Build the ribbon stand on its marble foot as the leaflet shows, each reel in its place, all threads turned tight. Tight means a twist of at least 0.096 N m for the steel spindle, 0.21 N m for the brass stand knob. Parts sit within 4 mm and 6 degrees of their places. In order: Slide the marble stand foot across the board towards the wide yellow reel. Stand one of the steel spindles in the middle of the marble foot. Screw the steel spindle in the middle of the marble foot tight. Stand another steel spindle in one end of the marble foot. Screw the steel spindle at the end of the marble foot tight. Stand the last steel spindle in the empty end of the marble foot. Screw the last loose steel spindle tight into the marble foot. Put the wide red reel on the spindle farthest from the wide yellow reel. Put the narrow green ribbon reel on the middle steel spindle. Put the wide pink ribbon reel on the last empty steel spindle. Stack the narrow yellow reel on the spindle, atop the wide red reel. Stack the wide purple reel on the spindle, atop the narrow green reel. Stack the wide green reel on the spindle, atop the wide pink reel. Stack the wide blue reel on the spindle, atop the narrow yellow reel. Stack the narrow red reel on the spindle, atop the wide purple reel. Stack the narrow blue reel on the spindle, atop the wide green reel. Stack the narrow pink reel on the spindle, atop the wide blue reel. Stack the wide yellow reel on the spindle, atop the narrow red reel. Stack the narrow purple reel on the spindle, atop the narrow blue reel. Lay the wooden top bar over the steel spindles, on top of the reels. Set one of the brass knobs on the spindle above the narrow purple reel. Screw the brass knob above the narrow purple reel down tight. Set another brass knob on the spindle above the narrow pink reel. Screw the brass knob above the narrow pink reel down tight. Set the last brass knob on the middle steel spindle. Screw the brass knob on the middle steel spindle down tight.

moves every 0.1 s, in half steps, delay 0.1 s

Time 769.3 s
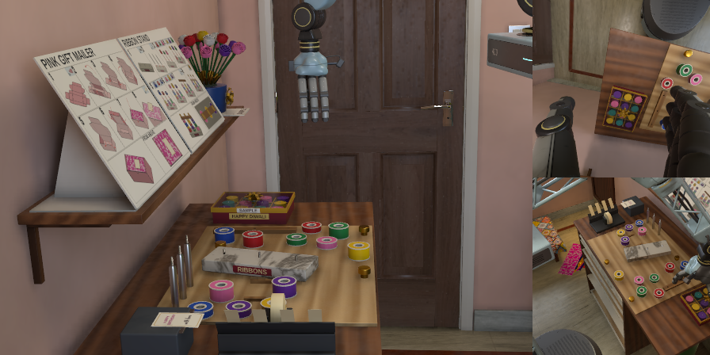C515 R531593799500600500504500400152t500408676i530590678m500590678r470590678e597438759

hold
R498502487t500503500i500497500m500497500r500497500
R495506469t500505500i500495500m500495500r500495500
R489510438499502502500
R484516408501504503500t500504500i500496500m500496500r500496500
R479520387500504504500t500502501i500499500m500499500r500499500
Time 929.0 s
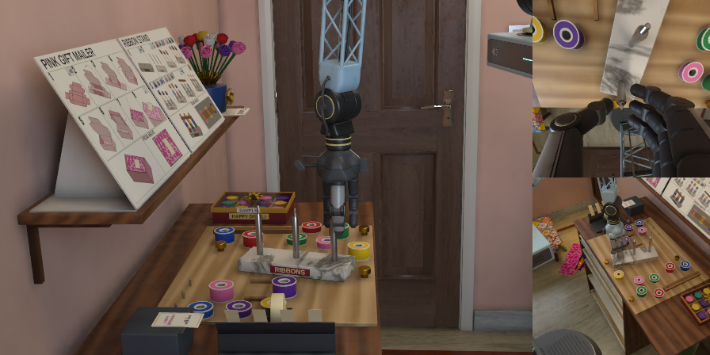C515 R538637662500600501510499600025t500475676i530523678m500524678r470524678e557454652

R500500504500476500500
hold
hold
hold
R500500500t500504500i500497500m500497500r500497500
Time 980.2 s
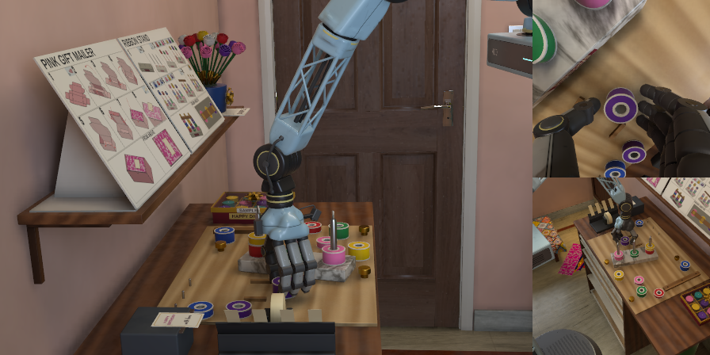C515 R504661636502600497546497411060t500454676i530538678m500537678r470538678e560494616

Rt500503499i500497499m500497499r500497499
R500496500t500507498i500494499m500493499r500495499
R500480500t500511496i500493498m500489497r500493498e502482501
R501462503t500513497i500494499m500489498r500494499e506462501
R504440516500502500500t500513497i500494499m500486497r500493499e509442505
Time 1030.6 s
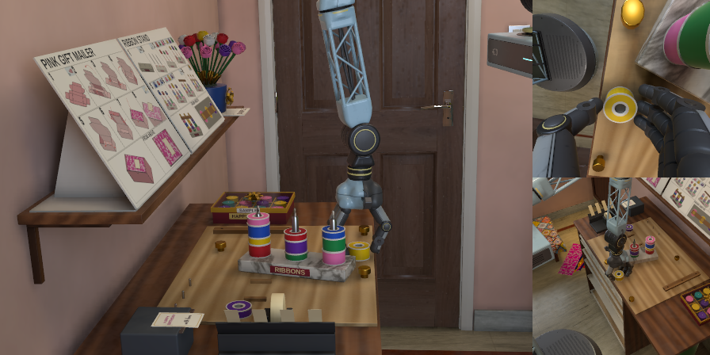C515 R551661688497600500400497496053t500459676i530536678m500535678r470534678e544477683

R500480500t500509498i500493499m500493499r500493499
R498462499t500516496i500490498m500490498r500490498
R489440496500496500500m500490498
R477424492500490500500t500511497i500494499m500487497r500495499
R462408485500484500500t500507499i500498500m500488498r500498500
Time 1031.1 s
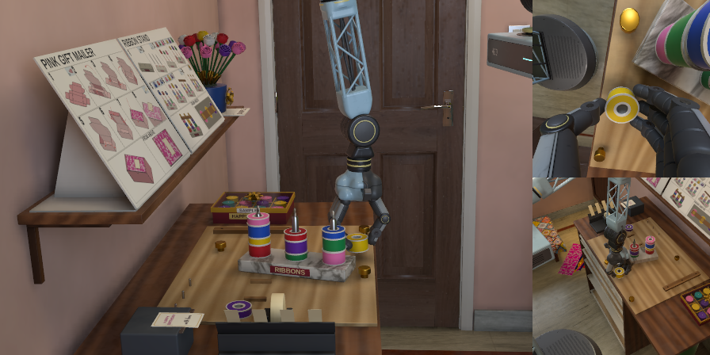C515 R551654687497600500400497495048t500465675i530526676m500536679r470526677e546469683

R456400480501480498500t500504500i500501501m500489499r500500501
R448400477501478498500t500502500i500503501m500490499r500502501
R440408475498474499500t500501500m500491499r500503501
R431420472498470499500t500501500i500503501m500493499
R425434471500468500500t500501500
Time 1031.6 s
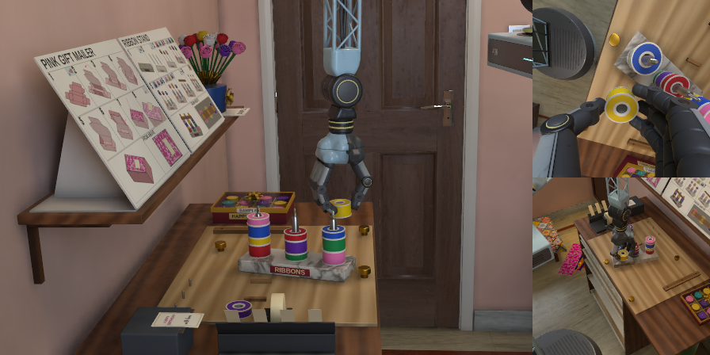C515 R538629682497600499403497476049t500463676i530527677m500535679r470526677e557445683

R418448467500466500500t500501500r500502501
R414462465500464500500i500501500r500502500e505496528
R423480470500468500500i500501500m500495499
R438496476500474500500
R460510482500482500500
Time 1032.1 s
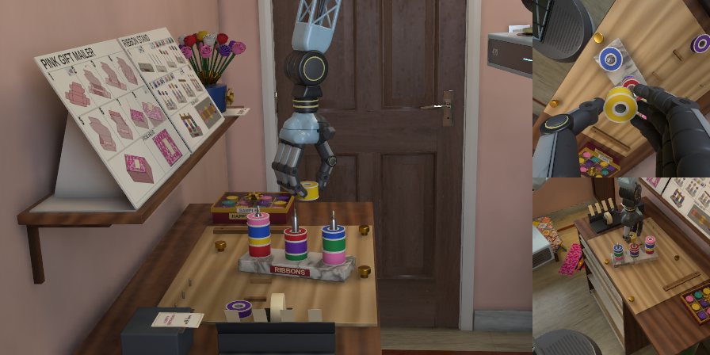C515 R518616673498600499415498447050t500461676i530529678m500534679r470529678e561440688

R476518489499490502500t500504499m500494498r500499500
R492514498
R497504501i500499500
hold
Rt500504499
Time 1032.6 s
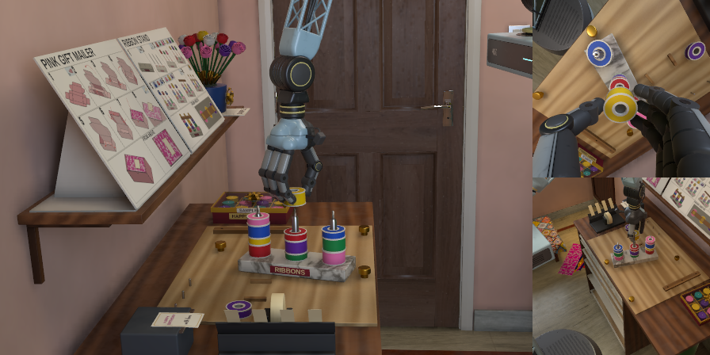C515 R511619670498600499420497440049t500461676i530529678m500534679r470528678e558445689

R500502500
R502512501
R503526499502500501500
R501540498
R500548500
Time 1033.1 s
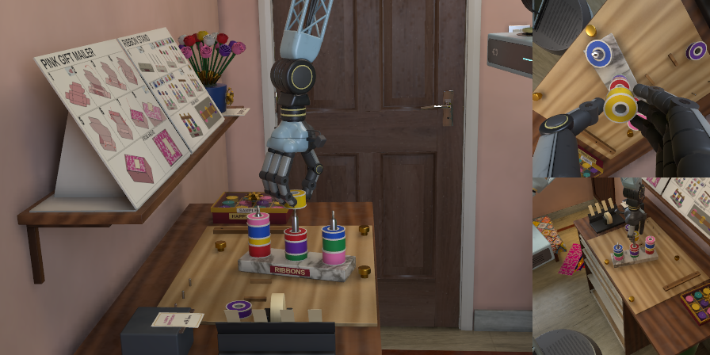C515 R512622670497600499420497440049t500461676i530528678m500534679r470528678e557446687

R500552500
R502550501
R500540500
R500528500
R500514500
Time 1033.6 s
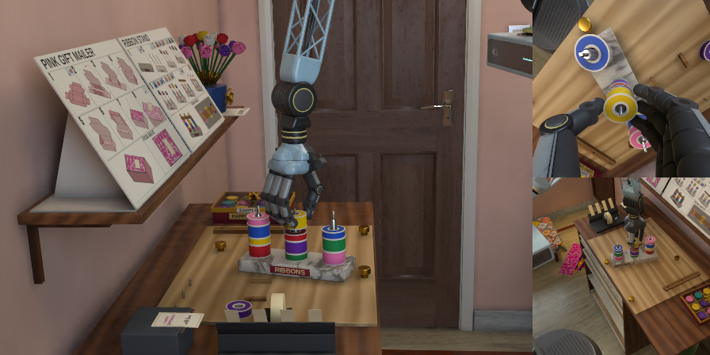C515 R512634670497600499420497440049t500461676i530528678m500534679r470528678e551457685

hold
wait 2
R500500500t500502500m500497500
Rt500499500m500499500
Ri500501500m500501500r500501500
R500494500t500499500
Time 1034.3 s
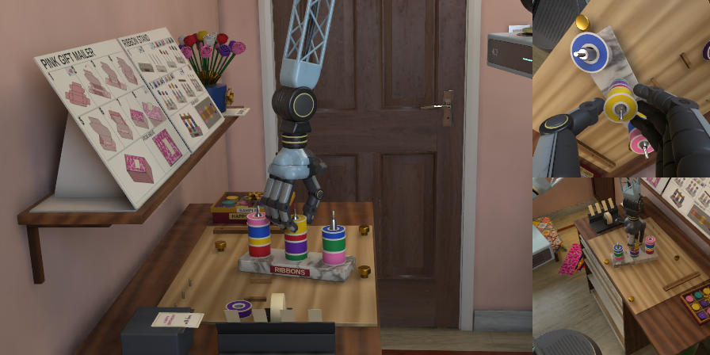C515 R512636670497600499420497440050t500461676i530528678m500535679r470528678e551458684

R499480497t500499500i500502500m500501500r500502500
R495462493500502500500t500498500i500502500m500501500r500502500
R483450469500506500500t500495500i500506500m500505500r500506500
R469446445500512500500t500491499i500512500m500508499r500512500
R454450423500518500500t500488499i500515500m500510499r500515500
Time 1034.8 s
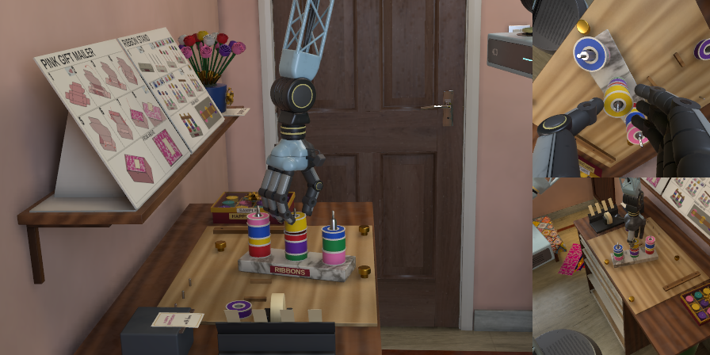C515 R510629668497600499419497442056t500457676i530531678m500537679r470531678e553453683

R447456412500522500500t500489500i500515500m500511499r500515500
R444468404498522499500t500489500i500514500m500511500r500514500
R442482400498522499500t500490500i500513500m500511500r500513500
R441502402498522499500t500489500i500512500m500511500r500512500
R443518403500522500500t500493500
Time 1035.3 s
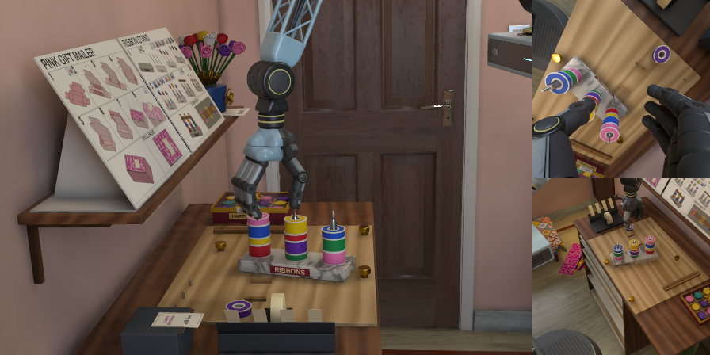C515 R497620644497600499409497458087t500442676i530553678m500553678r470552678e554452669

R448544410500520500500t500497500
R452564419499518502500
R457584430499516502500t500501500
R461592439499514502500
R471590451499512502500
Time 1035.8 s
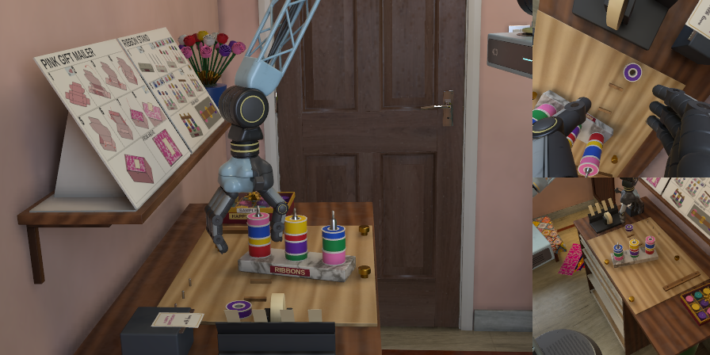C515 R483632621498600500403498475100t500436676i530560678m500560678r470560678e550472651

R478582462499510502500
R487564479
R493544492
R497522501500500504500
hold
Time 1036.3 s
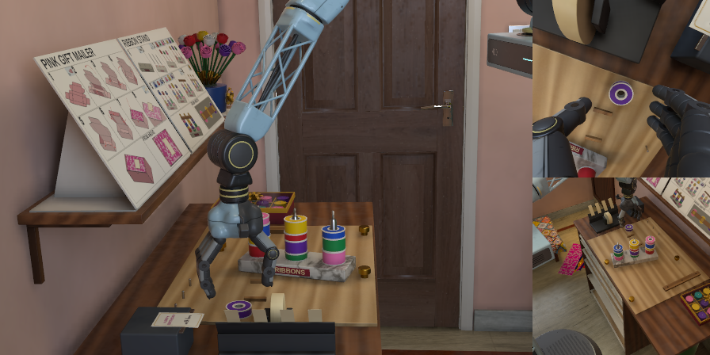C515 R478651612499600500402499482100t500437676i530560678m500560678r470560678e547493644

hold
hold
hold
hold
R500516500t500504500i500496500m500496500r500496500
R498532499t500508500i500493500m500493500r500493500
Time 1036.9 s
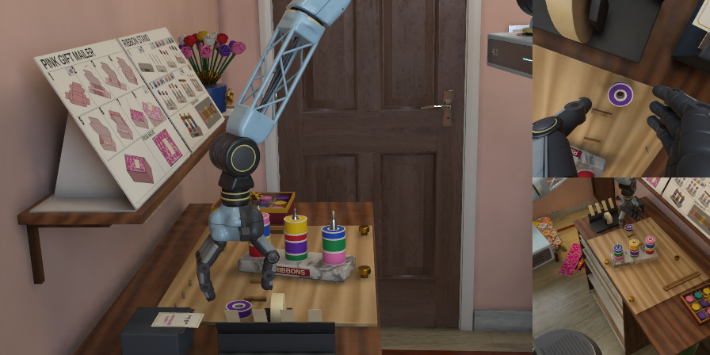C515 R478652612497600500402497482100t500437676i530560678m500560678r470560678e547493643

R500542500t500511500i500490500m500490500r500490500
R498538499t500510500i500489500m500489500r500489500
R500532500t500507500i500489500m500489500r500489500
R499522502t500506500i500488500m500488500r500488500
R499514502t500508500i500488500m500488500r500488500
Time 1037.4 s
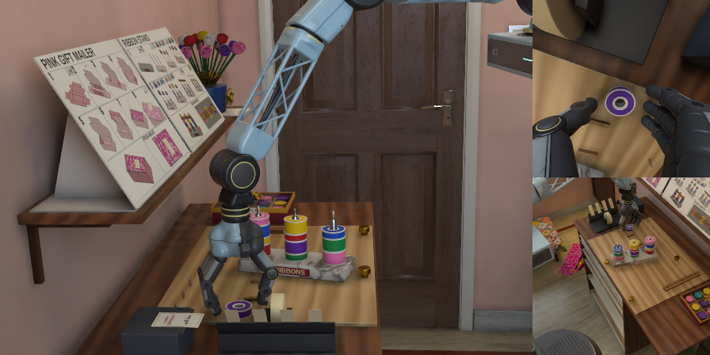C515 R478661612497600500402497482075t500448676i530547678m500547678r470547678e546502643

R500508500t500510500i500489500m500489500r500489500
Rt500511500i500495500m500495500r500495500
R500500500t500507500i500499500m500499500r500499500
Ri500497500m500497500r500497500
R500496500t500507498i500494499m500493499r500494499
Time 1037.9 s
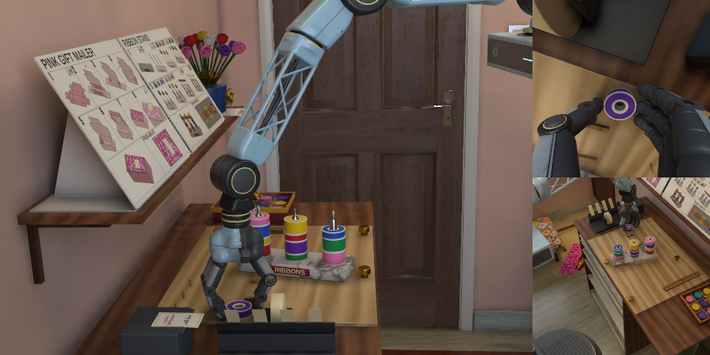C515 R478663612497600500402497482053t500459676i530535678m500535678r470535678e546504643

R502480501t500513497i500492498m500489498r500492498
R504460505
R521446519500496500500t500513497i500494499m500487497r500494499e499434522
R544440539501490498500t500511498m500486497e502412533
R562434556499486497500t500509498m500487498e508394539
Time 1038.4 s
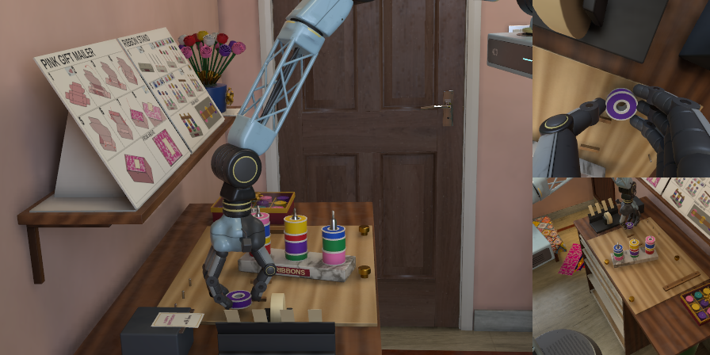C515 R480656614497600500402497481049t500463675i530527676m500536679r470527676e546496644

R573428562498486499500t500507499i500500501m500488498r500500501e513388542
R578428565500484500500t500505499i500502501m500489498r500502501
R578426565501484498500t500503500m500490498
R577424567502484497500t500502500i500502501r500502501
R575424566502484497500t500502500i500502501m500491499r500502501
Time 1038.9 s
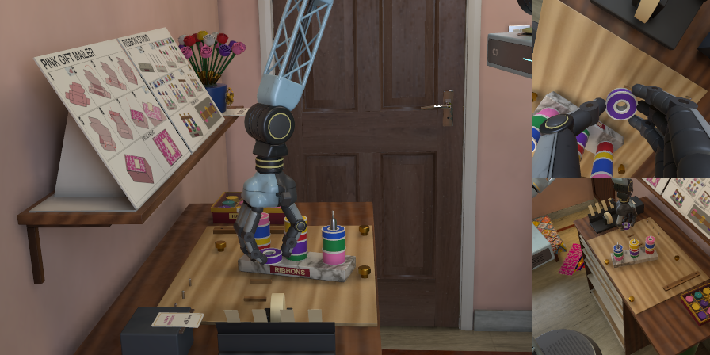C515 R498638630496600499405496468050t500463675i530526677m500536679r470526677e550467655

R577426567501484498500t500502500m500492499
R579432568499484497500i500502500r500502500
R585450574499484497500
R585470576501484498500t500502500m500494499
R579486568501484498500t500503499m500493498
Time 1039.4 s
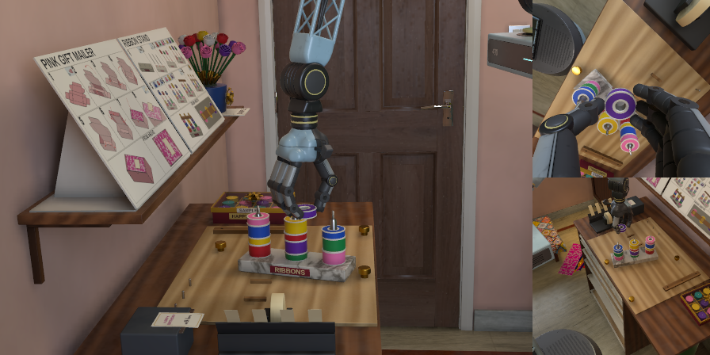C515 R519620648496600498411496455051t500460676i530528678m500535679r470528678e560443668

R567496557502486497500t500504499m500492498
R544510539502490497500t500505499i500499500r500499500
R522518522t500507499
R509514508
Ri500499500m500492499r500499500
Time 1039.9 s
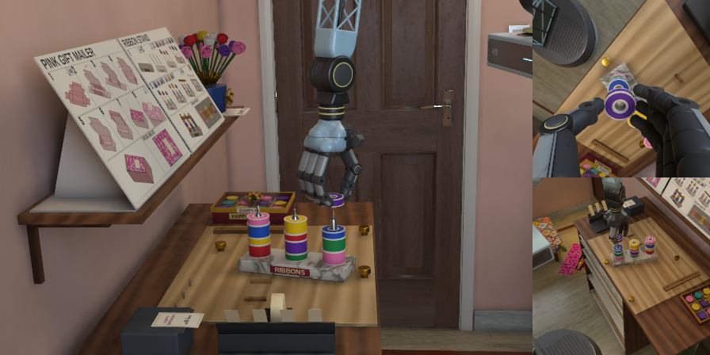C515 R533620661498600499416497446050t500460676i530528678m500534679r470528678e562439673

R500500500
Rt500505499
Rm500492498
Rt500503499i500501500m500493498r500501500
R502508501499500502500
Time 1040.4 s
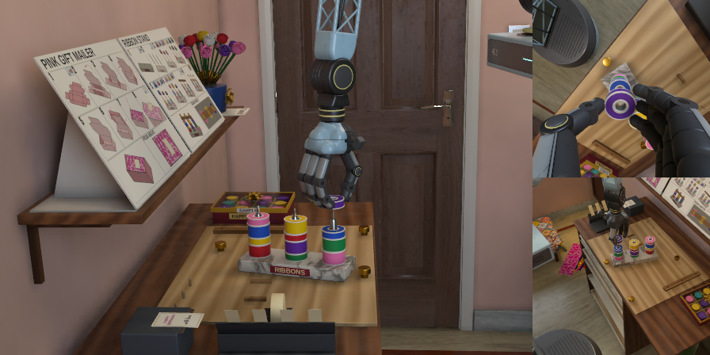C515 R533621662498600499416498446050t500461676i530527678m500535679r470527678e562439673

R502524501498500503500
R500540500t500505499m500493499
R500550500t500507499i500499500m500492499r500499500
R500550500
R500540500t500507499m500491498
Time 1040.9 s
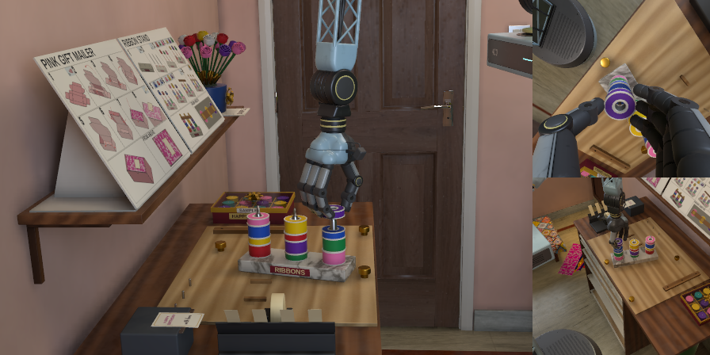C515 R534628662497600498416496446051t500460676i530528678m500534679r470528678e558446671

R500526500t500506499m500492498
Rt500505499
Rt500504499
Ri500501500r500501500
Rm500493498
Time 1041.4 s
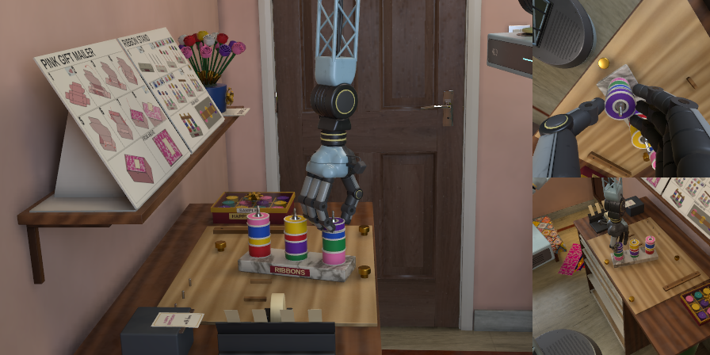C515 R533634662497600498416496446050t500461676i530527678m500534679r470527678e555451669

Rt500501501i500506502m500496500r500506502
Rt500488505i500522504m500510503r500522504
Rt500468505i500556501m500534504r500556501
Rt500454500i500583482m500545501r500583482
Rt500462497i500563482m500543496r500563482
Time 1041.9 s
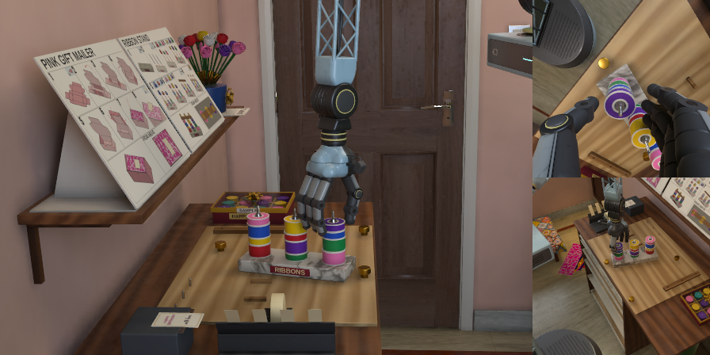C515 R533634662496600498416496446091t500441681i530567683m500555683r470566683e555451669

Rt500476495i500534484m500527495r500534484
Rt500489496i500515489r500515489
Rt500493498i500511491r500511491
Rt500494498
R498494508500496500500t500501499m500497500
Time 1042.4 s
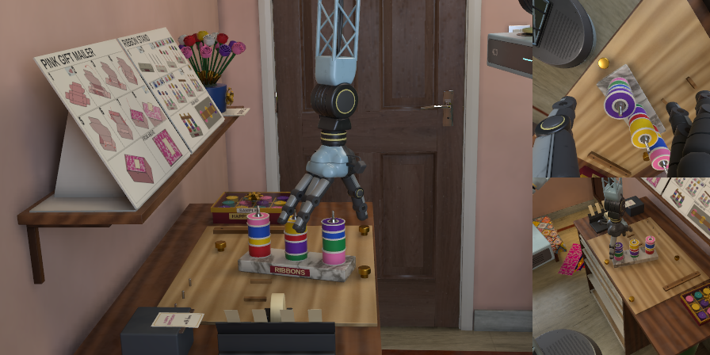C515 R533634662496600498416496446152t500408677i530622659m500590678r470622659e555451669

R490484522500492500500t500507500m500493500
R478468543502488501500t500510499m500491499
R466450563502482501500t500510499m500490499
R457440579502478501500t500509499m500490499
R453440591502474501500t500508500m500490500
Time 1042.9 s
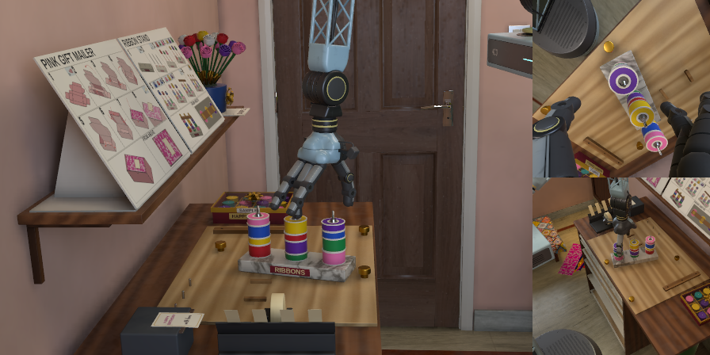C515 R528626672496600499423496437135t500419676i530624657m500578678r470624657e557446679

R452448597502474501500t500507500m500490500
R449458597503472502500t500506500m500489500
R448472599503472502500t500506499m500489500
R447486601503472502500t500507499m500489500
R446498603502470504500t500508499m500489500
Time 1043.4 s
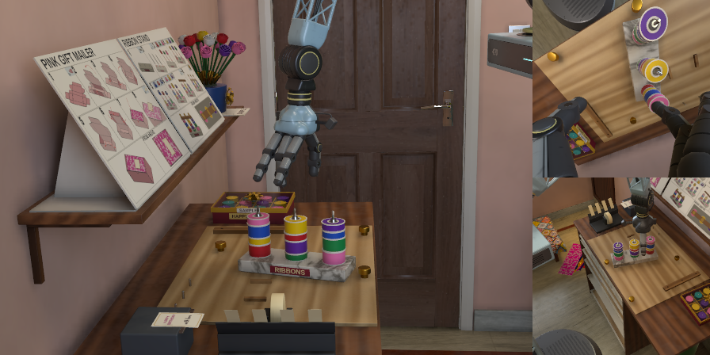C515 R514615697495600500442497419109t500429676i530624657m500561678r470624657e564440708

R446508603504470505500t500508500m500489500
R448524599504472505500t500509500m500489498e507552589
R448542595502474504500t500509500m500488492e500568588
R454564589501476503500t500510500m500488488e495582578
R459580580501478503500t500509500m500489485e489596567
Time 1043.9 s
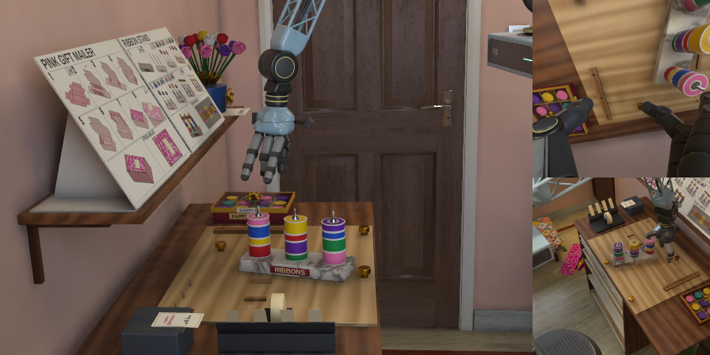C515 R499621723492600501465498406078t500441676i530624657m500543673r470624657e566452733

R462590570501478503500t500509500m500496493
R461594568501480503500t500510495m500497495
R466594563501482503500t500511490m500497498
R472588553501484503500t500511486
R480572535501488503500t500510486m500498499
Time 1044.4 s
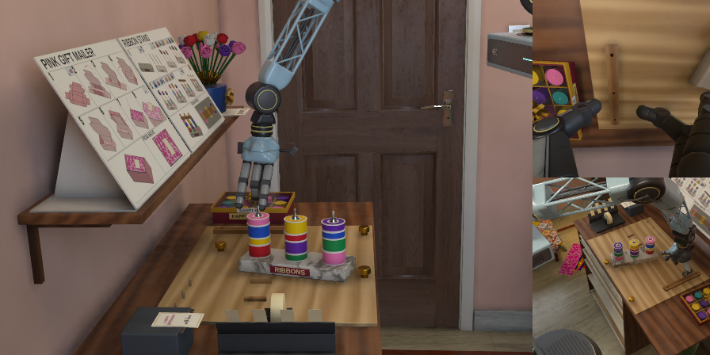C515 R489645742492600499484498401053t500457669i530624657m500533661r470624657e564481750

R488556516t500506495m500498499
R492534502t500502501i500496503m500493497r500496503
R497514498502500501500t500497502i500501500m500499500r500501500
Rt500500497
Rt500502496m500503501
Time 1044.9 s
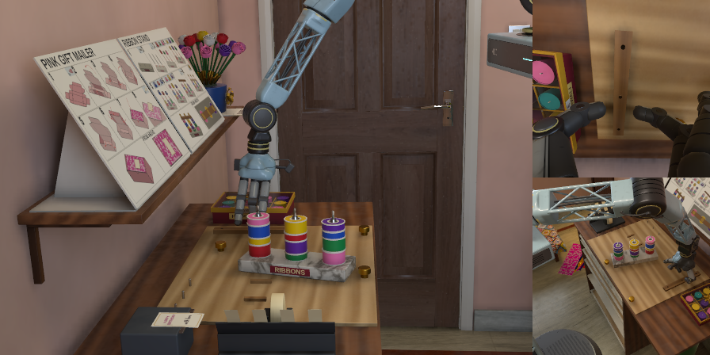C515 R487655745491600499488498401042t500463661i530623658m500529659r470623658e562494753

Rt500502500i500499501m500497499r500498502
R498510499t500501499i500501500m500501500r500500501
R498524499i500500501m500498500
R498536499t500502498i500495504m500496498r500496503
R496538500t500501500i500499500m500502501r500500499
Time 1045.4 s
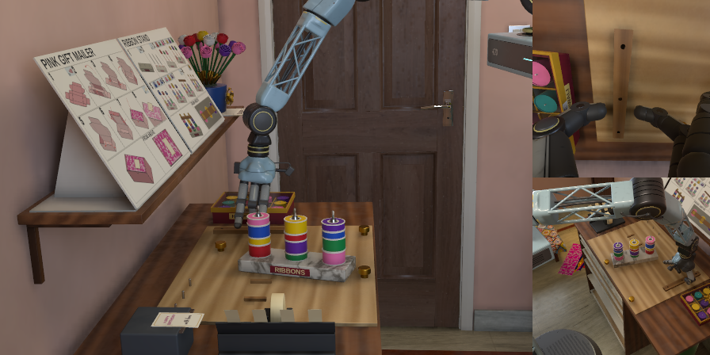C515 R486658745491600499488498401040t500465658i530624658m500529660r470624658e562496752

R497536498i500502498m500503501r500503497
R498528499r500505496
R500520500r500505496
R497510501r500504496
Rr500502498
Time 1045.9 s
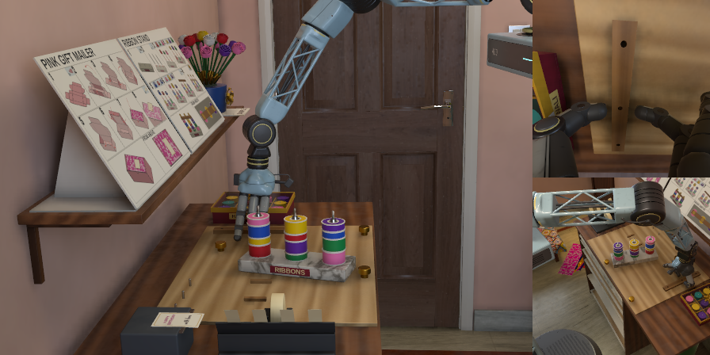C515 R486666745491600499488498401041t500466658i530625657m500531660r470623659e560504751

Rr500502498
Rr500504496
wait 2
Rt500505500m500497500r500503498
Rt500508500m500493500
Rt500511500m500490500
Rt500511500m500489500
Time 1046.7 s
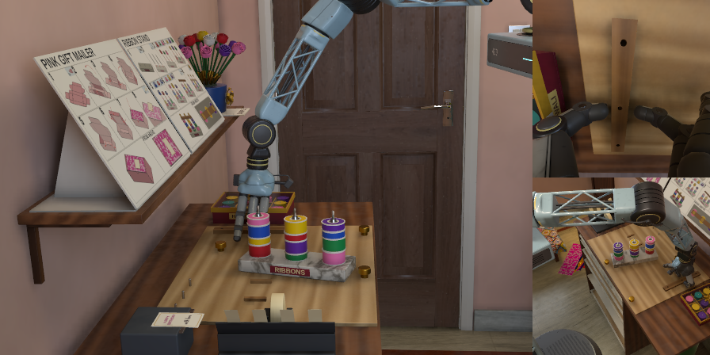C515 R485666745491600499488498401035t500470658i530625657m500528660r470624658e560505751

Rt500509500m500495500
Rt500495500m500495500
Rt500496499i500499501m500496498r500499501
Rt500500497i500495505m500491495r500494505
Rt500508496i500493506m500486493r500493506
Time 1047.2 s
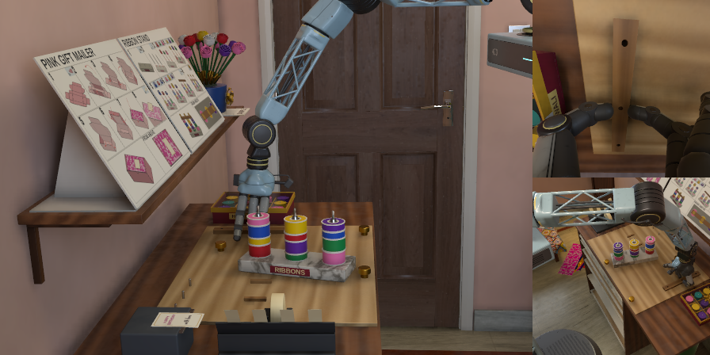C515 R485666745491600499488498401021t500475659i530625657m500519660r470624657e560505751

Rt500509496i500493506r500492506
R501490498i500492506r500492506
R501472498t500510496i500492506m500486494r500492506
R503450490t500510495i500492506r500492505
R507430476500502500500i500492505r500492505
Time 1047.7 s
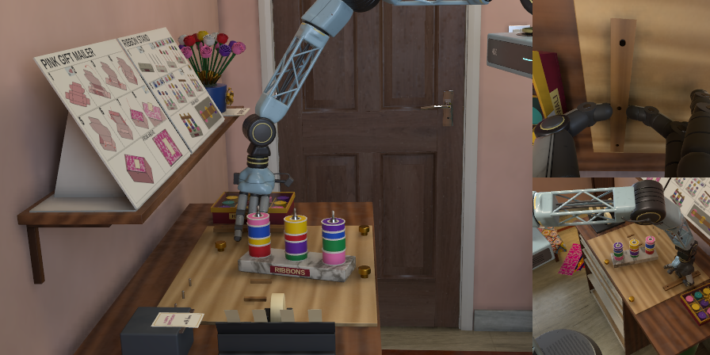C515 R486664745491600499488498401020t500474659i530614666m500518660r470613666e560502751

R513416457500504500500i500492505r500492505e505412487
R518402444500506500500i500494504m500486492r500492505e504400477
R522398437498506499500i500493504r500492504e503392463
R523398432499506497500i500496502r500493503e506394457
R523408423499508497500i500498501r500494503e505404450
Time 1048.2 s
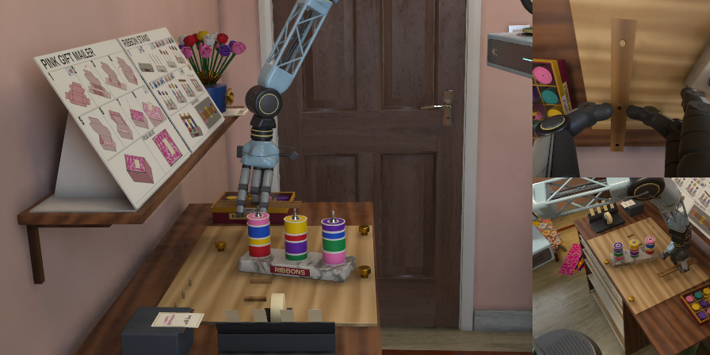C515 R490642734490600499484498401020t500475659i530603673m500518660r470601674e561478745

R529422413501508498500i500498501e503412439
R533442399501510498500e496424426
R536462389498510499500e487440414
R536480385498510499500e481454404
R536490385499512497500
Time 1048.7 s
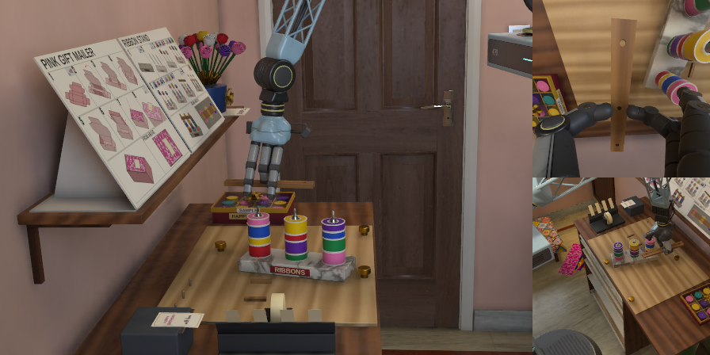C515 R498623710490600500476498403020t500475659i530599675m500518660r470595676e561455727

R538496386501512498500
R538498386501510498500
R534498393500508500500
R529498408500508500500
R523504435498506499500
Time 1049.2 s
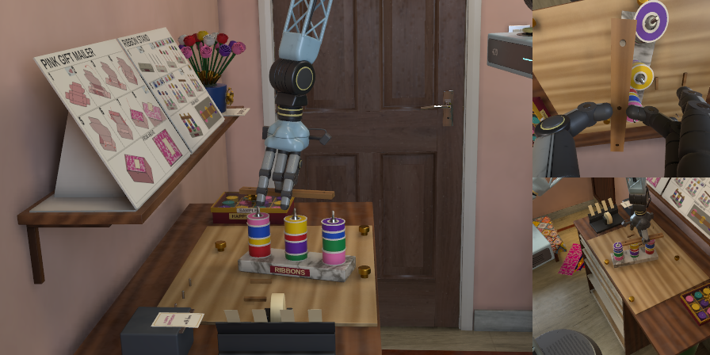C515 R508622680491600501466498406020t500475659i530599675m500518660r470595676e557447697

R516514461499504497500
R507516483
R500510496
hold
hold
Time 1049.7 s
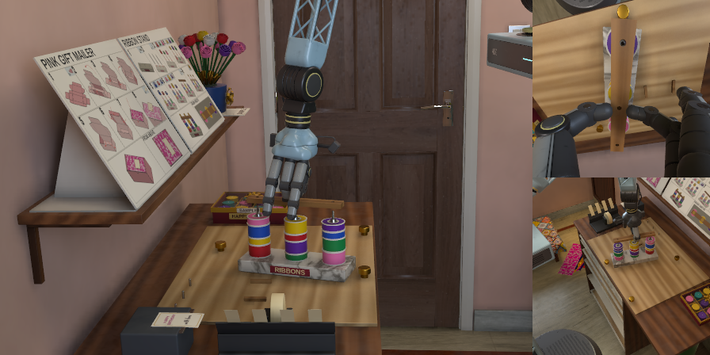C515 R511624670492600502463498407020t500475659i530599675m500518660r470595676e556448686

hold
R500504500499500502500
R500510500
R500512500
R498510499
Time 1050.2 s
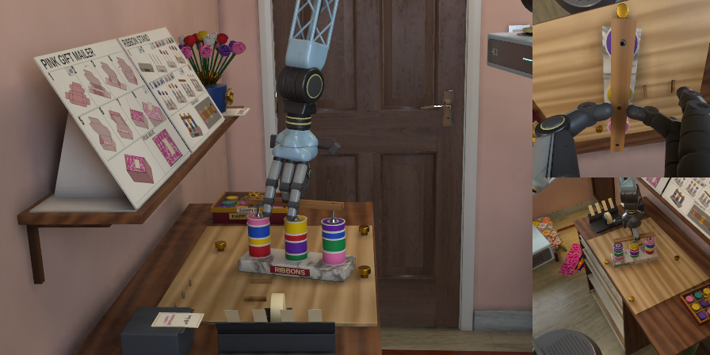C515 R511625670491600501463498407020t500475659i530599675m500518660r470595676e555448686

R500510500
R500508500
R500506500
hold
hold
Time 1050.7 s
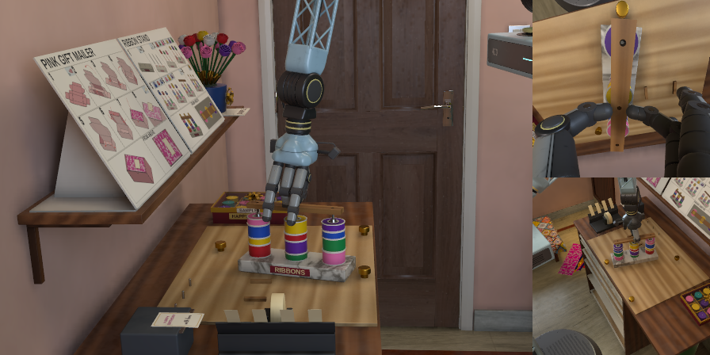C515 R511628670491600501463498407020t500475659i530599675m500518660r470595676e554451685

hold
R500502500
R500508500
R500512500
R500512500
R500510500
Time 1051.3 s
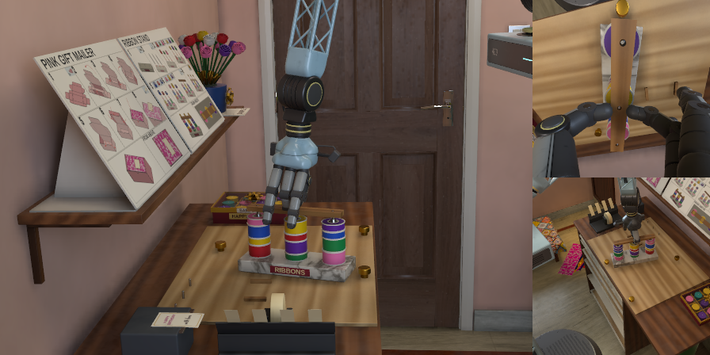C515 R511630670491600501463498407020t500475659i530599675m500518660r470595676e554452684

R502508501
R502506501
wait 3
R500500500t500505498m500493496
R500502500t500499500m500499500
R500500500m500501500
R500496500
